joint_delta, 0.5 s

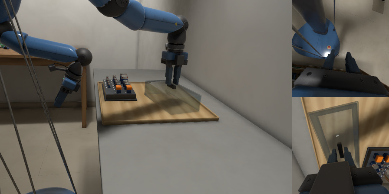R joints -31 48 37 0 -86 110, 600 102 878, 0 0 -100, -98 -20 0, 25. L joints -5 -29 109 -1 -109 8, 138 215 755, -47 7 -88, -2 100 9, 35. Torso joints 713. Base. Camera 272 -781 1121, 23 92 -32, 97 -22 7

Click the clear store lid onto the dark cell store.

R500512454500534500500 B500500500
